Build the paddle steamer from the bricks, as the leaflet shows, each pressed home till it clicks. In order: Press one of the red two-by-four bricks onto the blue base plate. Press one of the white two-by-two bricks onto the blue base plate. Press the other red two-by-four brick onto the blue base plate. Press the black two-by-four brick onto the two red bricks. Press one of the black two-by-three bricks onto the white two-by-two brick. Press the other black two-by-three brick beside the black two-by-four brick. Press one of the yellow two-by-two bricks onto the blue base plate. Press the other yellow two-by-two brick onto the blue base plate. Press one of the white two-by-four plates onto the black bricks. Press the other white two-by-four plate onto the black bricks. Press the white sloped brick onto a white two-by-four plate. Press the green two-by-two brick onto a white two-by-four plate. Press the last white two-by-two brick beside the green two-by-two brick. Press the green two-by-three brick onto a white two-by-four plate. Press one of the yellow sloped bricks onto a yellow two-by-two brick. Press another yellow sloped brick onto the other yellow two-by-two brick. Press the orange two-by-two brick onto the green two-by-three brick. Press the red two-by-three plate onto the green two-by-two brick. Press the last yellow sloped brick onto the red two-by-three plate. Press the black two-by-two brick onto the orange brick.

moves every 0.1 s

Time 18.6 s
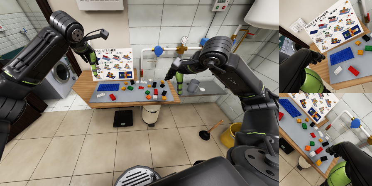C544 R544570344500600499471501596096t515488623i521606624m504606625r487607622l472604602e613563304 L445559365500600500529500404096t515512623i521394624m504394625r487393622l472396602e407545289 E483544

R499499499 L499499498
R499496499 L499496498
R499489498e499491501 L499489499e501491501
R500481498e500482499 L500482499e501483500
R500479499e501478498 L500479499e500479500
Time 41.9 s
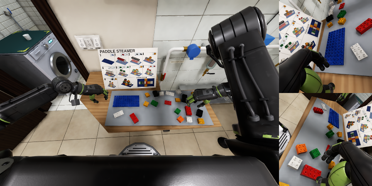C553 R587625323500600499402500519041t515519624i524575625m507575625r490541566l479539559e564521316 L442623333500600500417500445040t515480624i524425625m506425625r490460566l479462559e375567262 E500554

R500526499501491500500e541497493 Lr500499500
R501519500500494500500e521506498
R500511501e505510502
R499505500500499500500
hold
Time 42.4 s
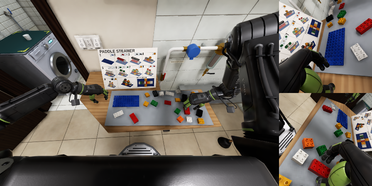C553 R586634323500600499400500510041t515519624i524575625m507575625r490541566l479539559e574523315 L442623333500600500417500445041t515481624i524425625m506425625r490460566l479461559e374567262 E500554

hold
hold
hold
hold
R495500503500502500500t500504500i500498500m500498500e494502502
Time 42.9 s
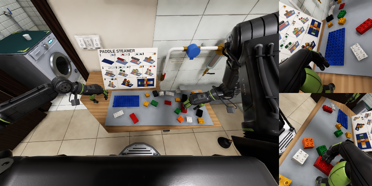C553 R586634324500600500401500510041t515519624i524575625m507574625r490541566l479539559e574523315 L442623333500600500417500445041t515481624i524425625m506425625r490460566l479461559e374567262 E500554

R489501507501504500500t501511498i499495499m500495498r500500498l500500499e487504504
R486502509501504500500t500505499i500497499m500497499r500499500l499500500e483506505
R488503509500504500500t500499500i500499500m500500501l500500501e486506504
R493509506t499495501m500502501r500500501l500500501e492511504
R498515502e496517505
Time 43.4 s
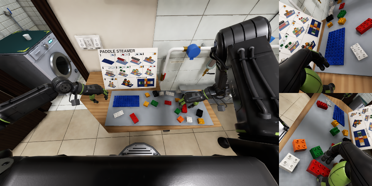C553 R580637328500600500401501516035t515522624i524572625m507572625r490540566l479539560e568526317 L442623333500600500417500445041t515481624i524425625m506425625r490460566l479461559e375567262 E500554

R500515499e498516504
R501509499e500510502
Re500505501
R501500499
hold
hold
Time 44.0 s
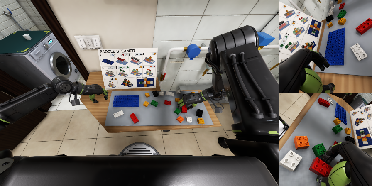C553 R580641328500600500401500516036t515521624i524572625m507573625r490540566l479539560e567531318 L442623333500600500417500445041t515481624i524425625m506425625r490460566l479461559e375567262 E500554

hold
R500499499
R501499499
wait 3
Rt500510500i500490500m500489500
Rt501508499i500497500m500497500r500500499l500500499
Rt500504500i500497500m500497500r499500500l501500500
Rt501510498i499495499m499496498r500500499l500500499
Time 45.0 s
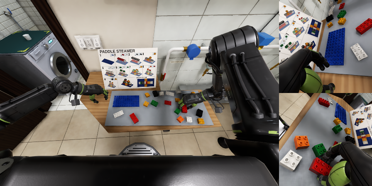C553 R580641328500600500401500516029t515525624i524569626m507569626r490540566l479539559e567531318 L442623333500600500417500445041t515481624i524425625m506425625r490460566l479461559e375567262 E500554

Rt502522494i498487497m499488496r500500497l500500498
Rt503533487i498482494m499483493l501500497
Rr500500497
Rt503534486i498482494m500484493r500500497l501501498
Rt504533487l500500498
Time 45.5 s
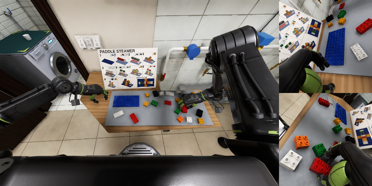C553 R580641328500600500401500516025t515527624i524567625m506567625r490540562l479539556e567531318 L442623333500600500417500445041t515481624i524425625m506425625r490460566l479461559e375567262 E500554

Rm499483493r500500497l500500498
R501496499r500500497l500500498
R501491499
R506491499r500501498l500501498
R514496499
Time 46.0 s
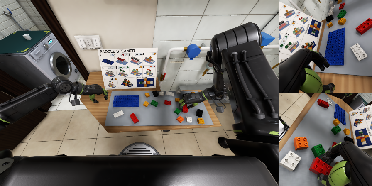C553 R581639328500600500401500516025t515527624i524567625m506567625r490540558l479540553e567529318 L442623333500600500417500445041t515481624i524425625m506425625r490460566l479461559e375567262 E500554

R516502500
R509507499r499501499l500501499 L501499499
R503507499
hold
Rr500501499l500501499
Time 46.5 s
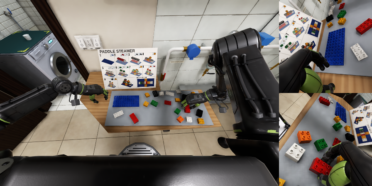C553 R585641328500600500401500516025t515527624i524567625m506567625r490541557l478541552e570532318 L442623333500600500417500445041t515481624i524425625m506425625r490460566l479461559e374567262 E500554

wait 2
Rt502518495i499491498m500491497
Rt500501500i500499500m500499500l500499501
Rt500498500i500502500m500502500r500500501
Rt500496500i500504500m500504500
Rt500492500i500508500m500508500r500499502l501500501
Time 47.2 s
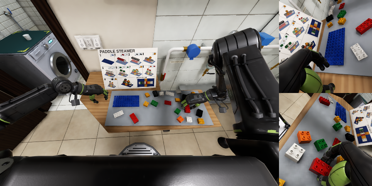C553 R585641328500600500401500516031t515524625i524569626m506570625r490542557l478541552e570532318 L442623333500600500417500445041t515481624i524425625m506425625r490460566l479461559e375567262 E500554

Ri500507500m500507500r500500504l501499504
Rt500496500i500503500m500503500r500499504
Rt500500499l501498505
Rt500501500r500498504
Rl501499503
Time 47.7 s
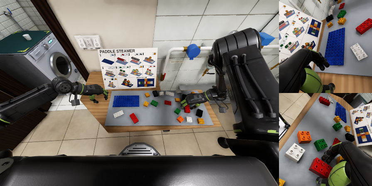C553 R585641328500600500401500516042t515518624i524575626m506575625r490540562l479539557e570532318 L442623333500600500417500445041t515481624i524425625m506425625r490460566l479461559e375567262 E500554

R500496499r500499503l500500502
R500491499r500500502
R500484499
R501477499r500501501
R501481499
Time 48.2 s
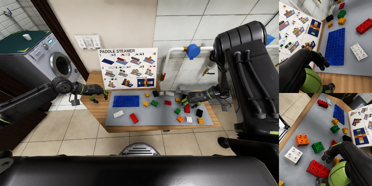C553 R585635328500600500401500516042t515518625i524575626m506575625r490540566l479539559e568527317 L442623333500600500417500445041t515481624i524425625m506425625r490460566l479461559e375567262 E500554

R500495499
R500503500
R501503500
hold
hold
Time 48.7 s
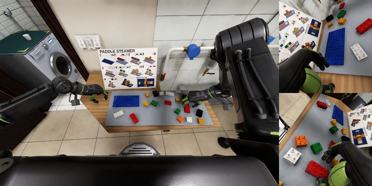C553 R585634328500600500401500516042t515518625i524575626m506575625r490540566l479539559e568527317 L442623333500600500417500445041t515481624i524425625m506425625r490460566l479461559e375567262 E500554

hold
R500504499
R500508499500499500500
R501512499
R501513499
R501511500
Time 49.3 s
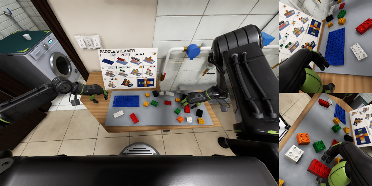C553 R585639328500600500401500515042t515518625i524575626m506575625r490540566l479539559e569531318 L442623333500600500417500445041t515481624i524425625m506425625r490460566l479461559e375567262 E500554

R501507499
R500503499
hold
hold
hold
R501499499
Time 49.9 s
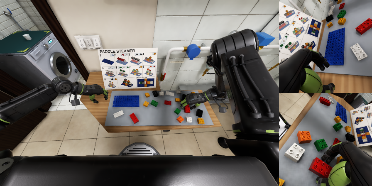C553 R585641328500600500401500515042t515518625i524575626m506575625r490540566l479539559e569533318 L442623333500600500417500445041t515481624i524425625m506425625r490460566l479461559e375567262 E500554

Re489509503
Re480518505
Re477519504
Rt500511500i500488500m500489500e482518503
Rt500513500i500487500m500488500
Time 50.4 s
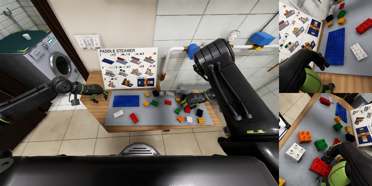C553 R585641328500600500401500515031t515523625i524569626m507570626r490540566l479539559e561540320 L442623333500600500417500445041t515481624i524425625m506425625r490460566l479461559e375568262 E500554

Rt500506500i500494500m500494500
R501500499t501510497i499497498m500498498r500500499
Rt503523492i498491496m499492495r500500497l500500498
Rt504534486i498484494m499486493l501500497
Rt504532488i498483495m499485494r500500497
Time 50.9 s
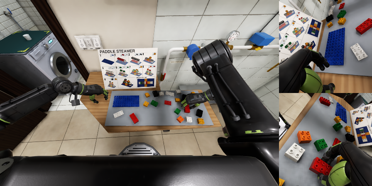C553 R585641328500600500401500515026t515527624i524568625m506568625r490540563l479539557e560540320 L442624333500600500417500445041t515481624i524425625m506425625r490460566l479461559e375567262 E500554

Rt503531488i498482494m499484494r500500497l501501497
Rr500500497
Rr500500497l500500498
R500497499r500500497l500500498
R500492499
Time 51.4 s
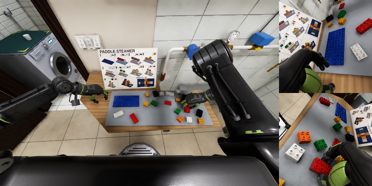C553 R585641328500600500401500515025t515527624i524567625m506568625r490540559l479540554e560540320 L442624333500600500417500445041t515481624i524425625m506425625r490460566l479461559e375567262 E500554

R503491493499501500500r500501498l500501498e486512501
R502495486e462546499 Le500499501
R498500484501501501500e458559495
R497505490r499501499l500501499e478539495
R500507496
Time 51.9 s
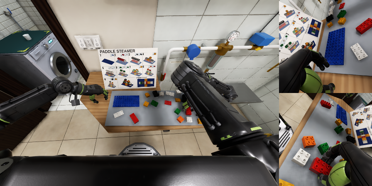C553 R586639323500600500401500517025t515527624i524567625m506568625r490541557l478541552e547556319 L442623333500600500417500445041t515481624i524425625m506425625r490460566l479461559e375567262 E500554

R501506498
R501502499r500501499
hold
hold
Rt502527490i498485495m500487495
Rt501512497i499494498m500494498
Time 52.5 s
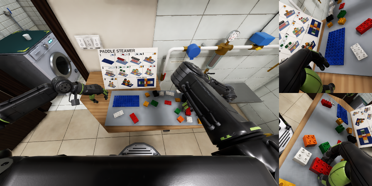C553 R585641323500600500401500517026t515527624i524567625m506568625r490542556l478542551e547558319 L442623333500600500417500445041t515481624i524425625m506425625r490460566l479461559e375567262 E500554

Rt500499500i500501500m500501500
Rt500498500i500503500m500503500
Rt500496500i500505500m500505500
Rt501492500i500507500m500507500r500500503l500499501
Rt501493500i500505500m500505500r500499504l501498505
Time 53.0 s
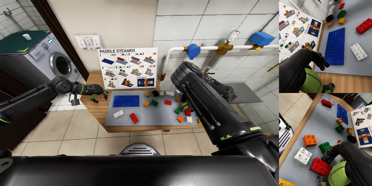C553 R585641323500600500401500517034t514523624i524572625m506572625r490542556l478542551e547558319 L442623333500600500417500445041t515481624i524425625m506425625r490460566l479461559e375567262 E500554

Rt500497500i500502500m500501500r500497504l500499504
Rr500499505l500499503
Rt500501500r500499505l500500502
hold
R501495499l501500502
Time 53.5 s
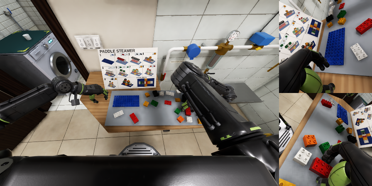C553 R585641323500600500401500517041t515519624i524575625m506574625r490540564l478540557e547558319 L442623333500600500417500445041t515481624i524425625m506425625r490460566l479461559e375567262 E500554

R501489499r500500502
R501482499l500500502
R501477499
R501485499
R501498500l501499501
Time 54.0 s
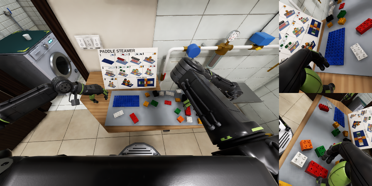C553 R585633323500600500401500517041t515519624i524575625m506574625r490540566l478540559e545553319 L442623333500600500417500445041t515481624i524425625m506425625r490460566l479461559e375567262 E500554

R501504499
hold
hold
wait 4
R502500500
hold
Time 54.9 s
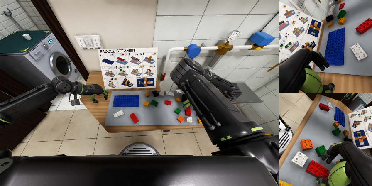C553 R586634323500600500401500517041t515519624i524575625m506574625r490540566l479539560e546554319 L442623333500600500417500445041t515481624i524425625m506425625r490460566l479461559e375567262 E500554

hold
hold
R499503499500499500500
R499508499500498500500e497511498
R499512500e498512498
R500512499
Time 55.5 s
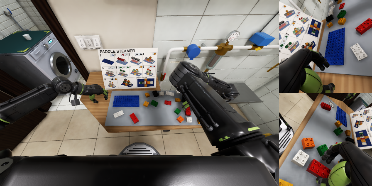C553 R585637323500600500401500515041t515519624i524575625m506574625r490540566l479539560e545558318 L442623333500600500417500445041t515481624i524425625m506425625r490460566l479461559e375567262 E500554

R501510499
R501507499
hold
hold
R501500499
hold
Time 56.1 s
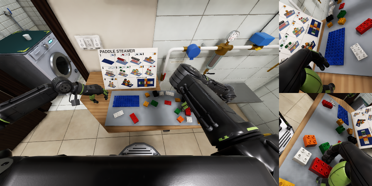C553 R585641323500600500401500515041t515519624i524575625m506574625r490540566l479539560e546560318 L442623333500600500417500445041t515481624i524425625m506425625r490460566l479461559e375567262 E500554

hold
hold
Rt500512500i500489500m500489500
hold
Rt500511500i500489500m500490500
Rt501507498i499499499m500499499r500500499l500500499
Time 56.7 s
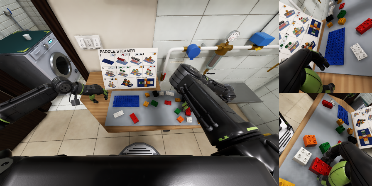C553 R585641323500600500401500515028t515525625i524568626m506567626r490540566l479539560e546560318 L442623333500600500417500445041t515481624i524425625m506425625r490460566l479461559e375567262 E500554

R501499499t502520493i498494497m500493496r500500497l500500498
Rt503532487i498488495m499487493l501500497
Ri498485495r500500497
Rt503530488i498482495m499483493r500500497l501501497
Rr500500497
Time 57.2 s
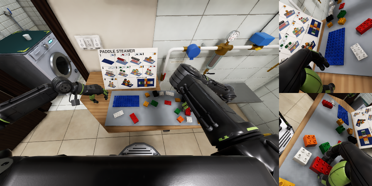C553 R585641323500600500401500515025t515528624i523569625m506568625r490540563l479539556e546560318 L442623333500600500417500445041t515481624i524425625m506425625r490460566l479461559e375567262 E500554

Rr500500497l500500498
R501497499i499483495r500500497l500500498
R501491499
R506490499t502530488m500484494r500501497l500501498
R516495499500501500500
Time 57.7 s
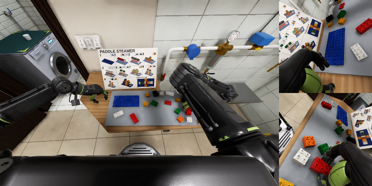C553 R586638323500600500401500515025t515528624i524568625m506568625r491540559l479540553e546558318 L442623333500600500417500445041t515481624i524425625m506425625r490460566l479461559e375567262 E500554

R517503499e517501502
R510508499500501500500r499501499l500501499
R503507500
hold
Rm499483493r500502499l500501499
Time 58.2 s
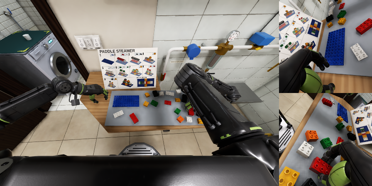C553 R590641323500600500401500516025t515528624i524568625m506568625r490541557l478541551e551559319 L442623333500600500417500445041t515481624i524425625m506425625r490460566l479461559e374567262 E500554

hold
hold
Rt501516495i499491498m500491497
Rt500501500i500499500m501500500r500499500l500499501
Rt500498500i500502500m500502500
Rt500497500i500504500m500504500
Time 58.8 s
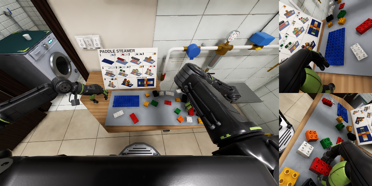C553 R590641323500600500401500516029t515525624i524569625m506570625r490542556l478541551e551559319 L442623333500600500417500445041t515481624i524425625m506425625r490460566l479461559e375567262 E500554

Rt500492500i500508500m500507500r500499502l500500501
Rm500506500r500499506l501499504
Rt500495500i500502500m500502500l501499503
Rt501499500l501498504
Rr500500502l501498503
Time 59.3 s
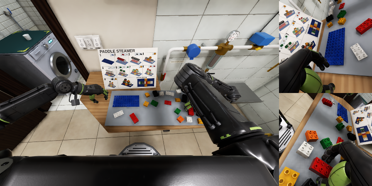C553 R590641323500600500401500516042t515518624i524576625m506575625r490541562l478540555e551559319 L442623333500600500417500445041t515481624i524425625m506425625r490460566l479461559e375567262 E500554

Rr500500502
R500497499r500500502l500500502
R501492499r500500502
R501484499r500500502l500500501
R501477499l500500501
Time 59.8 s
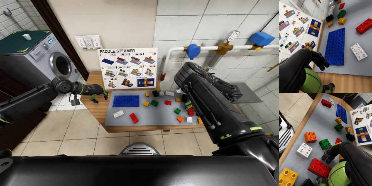C553 R590637323500600500401500516042t515518624i524575625m506575625r490540565l479539558e550558319 L442623333500600500417500445041t515481624i524425625m506425625r490460566l479461559e374567262 E500554

R501482498
R501495499
R501504499
hold
hold
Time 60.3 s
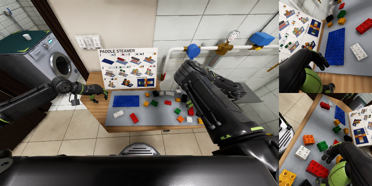C553 R591634323500600500401500516042t515518624i524575625m506575625r490541566l478539559e550556319 L442623333500600500417500445041t515481624i524425625m506425625r490460566l479461559e375567262 E500554

hold
R500503500
R499508500e502501500
R499511500e504502500
R500512500
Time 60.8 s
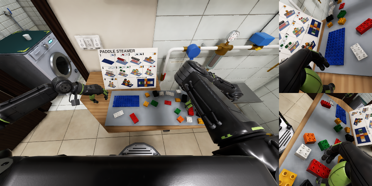C553 R590638323500600500401500516042t515518624i524575625m506575625r490541566l478539559e550557319 L442623333500600500417500445041t515481624i524425625m506425625r490460566l479461559e375567262 E500554

R501511499
R501507499
R501503499
hold
hold
hold
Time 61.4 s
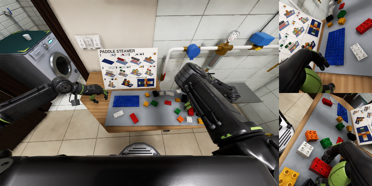C553 R590641323500600500401500516042t515518624i524575625m506575625r490541566l478539559e551559319 L442623333500600500417500445041t515481624i524425625m506425625r490460566l479461559e375567262 E500554

Rt500512500i500488500m500488500
hold
Rt500511500i500489500m500489500
Rt500507498i499498499m500498498
Rt502520494i498493497m499493496r500500497l501501498
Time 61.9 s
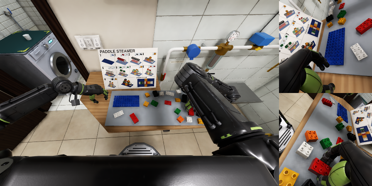C553 R590641323500600500401500516028t515524625i524567626m506567626r490541566l478539559e551559319 L442623333500600500417500445041t515481624i524425625m506425625r490460566l479461559e375567262 E500554

Rt503532487i497487495m499487493
Ri498485495r500500497l501501497
Rt503532487i498482494m500483493r500500497
Rt503531488l500500498
Rr500500497l500500498
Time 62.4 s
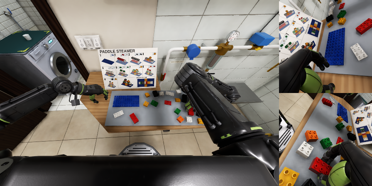C553 R590641323500600500401500516025t515527624i524567625m507567625r490541561l479540555e551559319 L442623333500600500417500445041t515481624i524425625m506425625r490460566l479461559e375567262 E500554

R500496499l500500498
R500491499r500501497l500501498
R495491499
R487496499r500501498l500501498
R486502499
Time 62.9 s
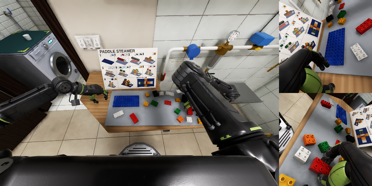C553 R587638323500600500401500516025t515527624i524567625m507567625r490541558l479541553e548557319 L442623333500600500417500445041t515481624i524425625m506425625r490460566l479461559e374567262 E500554

R492506499r499501498
R498507499e501501500
R501504499
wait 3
Rt501517495i499491498m499491497
Rt500499500i500499500m500499500
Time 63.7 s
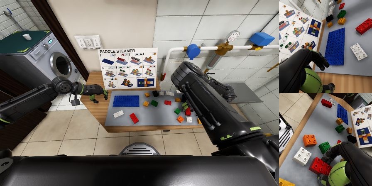C553 R585641323500600500401500516026t515527624i524568625m507567625r490542556l478541551e547558319 L442623333500600500417500445041t515481624i524425625m506425625r490460566l479461559e375567262 E500554

Rt500498500i500502500m500502500
Rt500497500i500504500m500504500
Rt500493500i500508500m500508500r500499502l500500502
Ri500507500r501497503l500499504
Rt500496500i500503500m500503500r500499506l500499503
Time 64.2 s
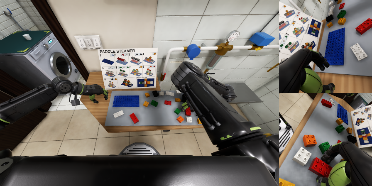C553 R585641323500600500401500516041t515519624i524575625m507575625r490541558l478541553e547558319 L442623333500600500417500445041t515481624i524425625m506425625r490460566l479461559e375567262 E500554

Rr500499504l501498503
Rt500501500r500500503l501499503
Rr500500502l501499503
R501496499m499500500r500500502
R501491499r500500502l500500502
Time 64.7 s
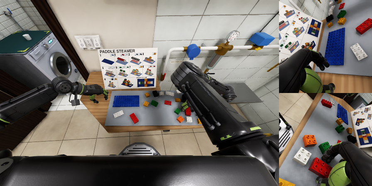C553 R585640323500600500401500516041t515519624i524575625m507575625r490540563l479539558e547557319 L442623333500600500417500445041t515481624i524425625m506425625r490460566l479461559e375567262 E500554

R501485499r500500502
R501478499r500500502
R501482498
R501495498
R502503499
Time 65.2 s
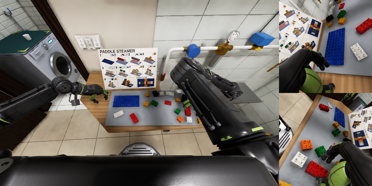C553 R585633323500600500401500516041t515519624i524575625m506575625r490540566l478539559e545553319 L442623333500600500417500445041t515481624i524425625m506425625r490460566l479461559e375567262 E500554

hold
hold
hold
R499504500
R499509500
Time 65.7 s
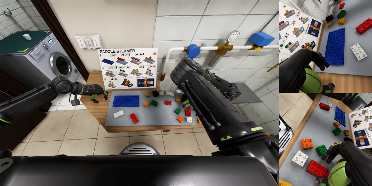C553 R585635323500600500401500516041t515519624i524575625m506575625r490540566l478539559e546554319 L442623333500600500417500445041t515481624i524425625m506425625r490460566l479461559e375567262 E500554

R499512500
R500513500
R501511499
R501507499
R501503499
